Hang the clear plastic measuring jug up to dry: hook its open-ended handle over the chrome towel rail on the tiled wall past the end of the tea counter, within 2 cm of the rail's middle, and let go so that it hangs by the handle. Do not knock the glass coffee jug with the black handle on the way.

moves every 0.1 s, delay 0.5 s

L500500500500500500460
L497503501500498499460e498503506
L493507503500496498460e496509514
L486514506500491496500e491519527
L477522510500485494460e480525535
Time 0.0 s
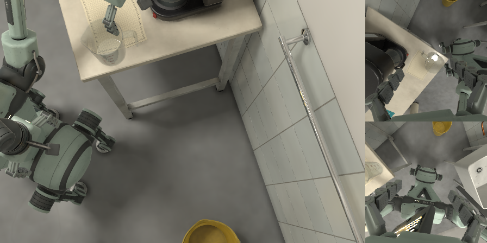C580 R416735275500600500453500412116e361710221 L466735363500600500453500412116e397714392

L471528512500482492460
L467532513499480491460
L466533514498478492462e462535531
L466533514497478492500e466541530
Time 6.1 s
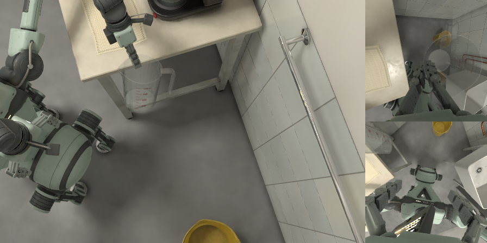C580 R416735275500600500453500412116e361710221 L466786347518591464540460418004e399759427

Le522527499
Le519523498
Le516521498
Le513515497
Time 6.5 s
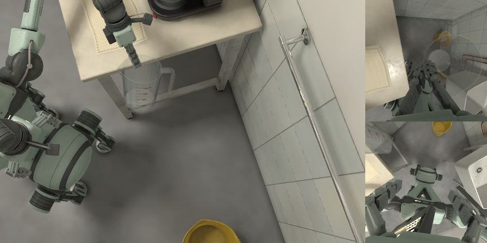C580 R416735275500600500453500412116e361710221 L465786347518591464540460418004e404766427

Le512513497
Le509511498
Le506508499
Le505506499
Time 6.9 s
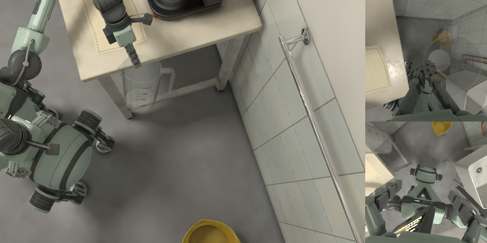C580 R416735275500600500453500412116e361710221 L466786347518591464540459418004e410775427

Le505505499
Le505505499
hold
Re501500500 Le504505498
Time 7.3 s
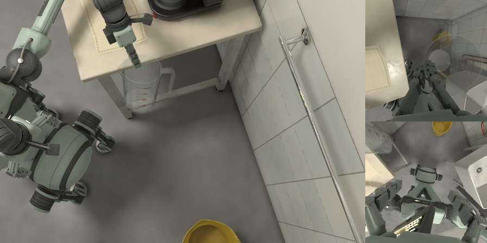C580 R416735275500600500453500412116e361710221 L466786347518591464540460418004e416782425

hold
Le503503500
L500500500
Re500500500 Le503505499
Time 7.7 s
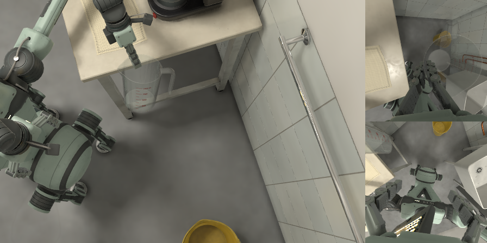C580 R416735275500600500453500412116e361710221 L466786347518592464540460418004e418784424

hold
hold
Re500499500 Le503504499
hold
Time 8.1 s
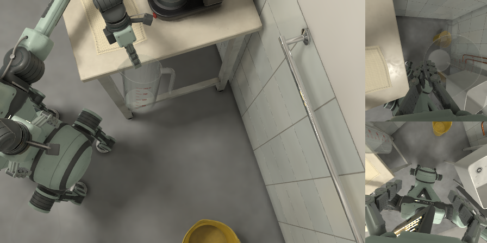C580 R416735275500600500453500412116e361710221 L466786347518592464540460418004e420785424

hold
Re500500500 Le503504498
hold
hold
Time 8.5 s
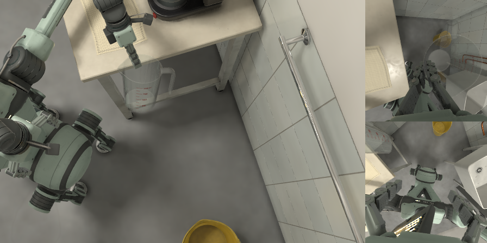C580 R416735275500600500453500412116e361710221 L466786347518592464540460418004e421786423

Le502505499
Re500500500 Le504506498
hold
hold
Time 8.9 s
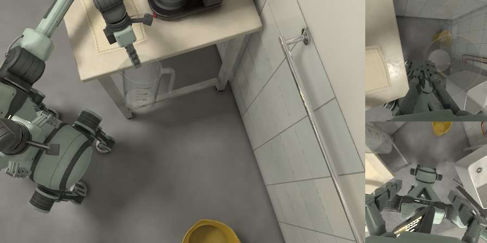C580 R416735275500600500453500412116e361710221 L466786347518592464540460418004e422787423

Re500500500 Le503504498
hold
hold
L500500500499500500500
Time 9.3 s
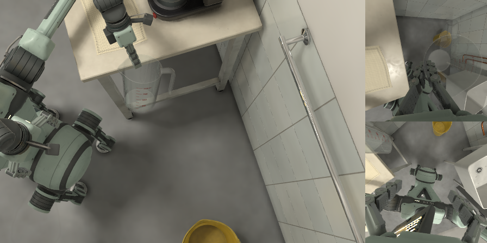C580 R416735275500600500453500412116e361710221 L466786347518592464540460418004e423789422

hold
hold
L504496497501500498500
L509492493502499497500
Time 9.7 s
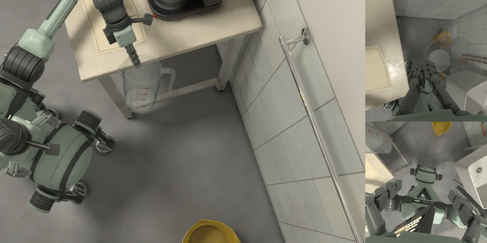C580 R416735275500600500453500412116e361710221 L466786347518592464540460418004e424790421

L516487487504497495500
L523482481506496492500
L528478476507496491500e517457484
L530476473507496490500e520458478
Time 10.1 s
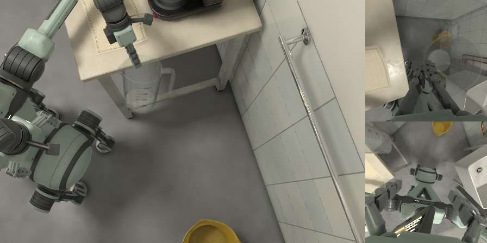C580 R416735275500600500453500412116e361710221 L466786347518591464540459418004e424790422

L531477470507497490500e519457474
L530476470507497490500e515457472
L530477471506496490500e513460470
L530477471506496490500
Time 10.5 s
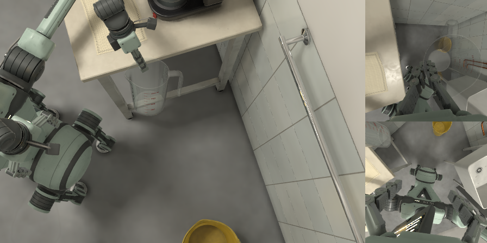C580 R416735275500600500453500412116e361710221 L473781342526592471540462417004e427777419

L530478470506497490500
L530478470506497490500
L530478471506496490500e509471462
L530479471506496490500e507472460
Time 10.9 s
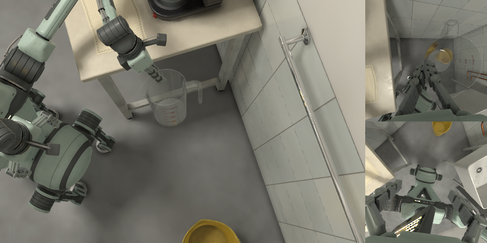C580 R416735275500600500453500412116e361710221 L487770327541590485540468414004e436753404

L530479471506497489500e506477459
L531480471506497489500e506481458
L533480471506497489500e506484456
L533480472507497489500e505487455
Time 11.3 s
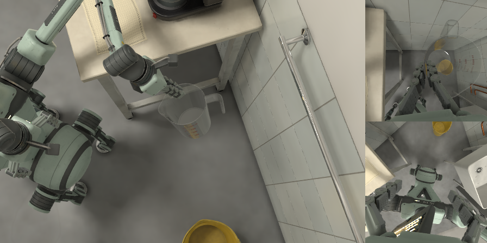C580 R416735275500600500453500412116e361710221 L501760314554584497541471413004e441739387

L534481474507496488500e504490454
L535482475507496488500e503494454
L536482477507497487500e503497455
L536484480507497487500
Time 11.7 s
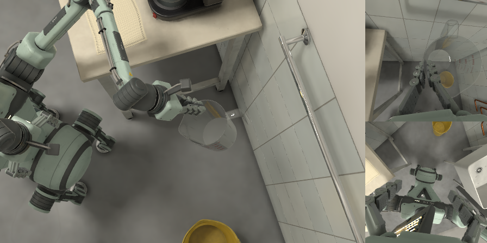C580 R416735275500600500453500412116e361710221 L512753302564577507541474413004e444732373

L532487484506497488500
L527490489505498490500
L518492495504499493500
L511494499502499495500
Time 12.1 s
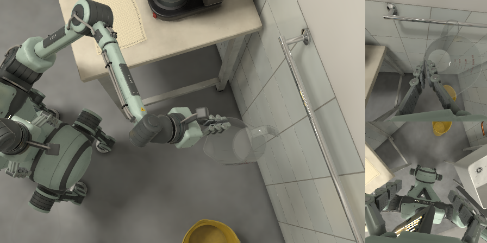C580 R416735275500600500453500412116e361710221 L529744288575563520543477412004e446727346

hold
L501498501
hold
hold
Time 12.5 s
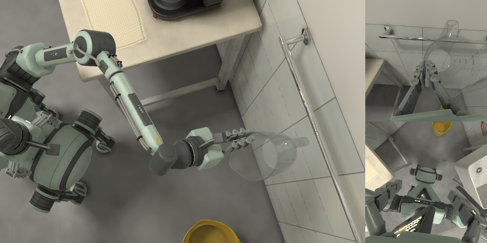C580 R416735275500600500453500412116e361710221 L541740281582550528543478412004e447730334

hold
hold
L504503501
L510507502
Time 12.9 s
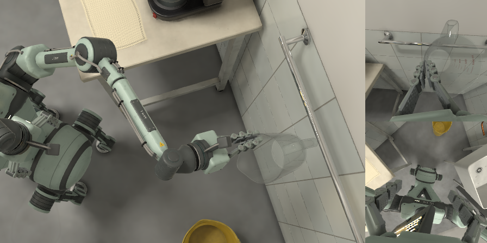C580 R416735275500600500453500412116e361710221 L544739281584546529543478412004e448731332

L519513503499499501500
L526518503498499503500
L528522505497500505500
L527524507497501506500
L523525507498500506500
L519525505499500505500
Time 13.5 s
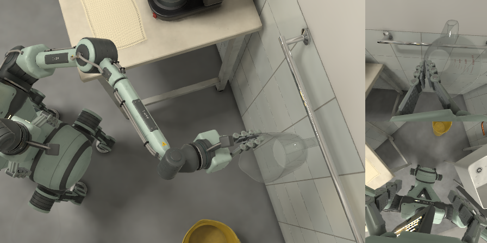C580 R416735275500600500453500412116e361710221 L547741281583547529543478412004e449734330

L514522503499500503500
L510518503499500501500
L507514503e503503500
L505512502
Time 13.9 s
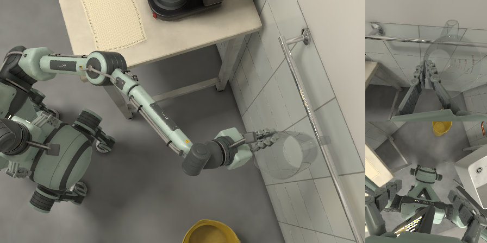C580 R416735275500600500453500412116e361710221 L560752284578556528545479413004e454743323

L503507500
L502504501
L500501500499500500500
hold
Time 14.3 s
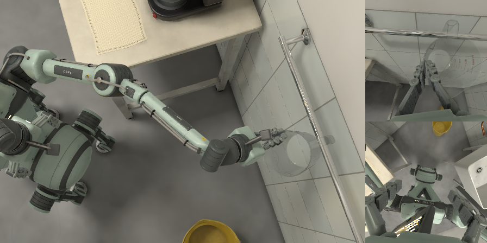C580 R416735275500600500453500412116e361710221 L565760285576560527547480414004e456748321

L500499500500500500500
hold
hold
L500500499500500500536
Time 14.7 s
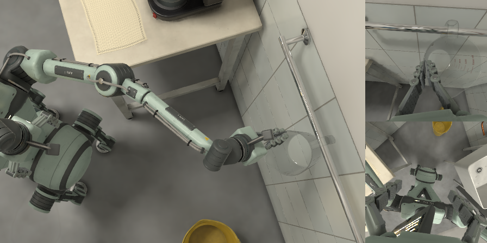C580 R416735275500600500453500412116e361710221 L567764286576560527547480414004e457748321

hold
hold
hold
hold
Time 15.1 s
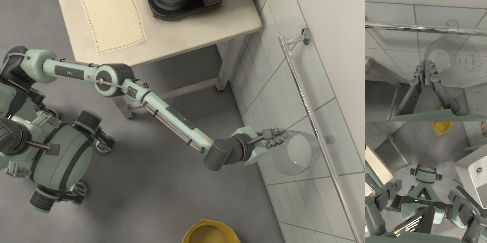C580 R416735275500600500453500412116e361710221 L567765286575560527547480414004e457749321

hold
hold
hold
L499499500
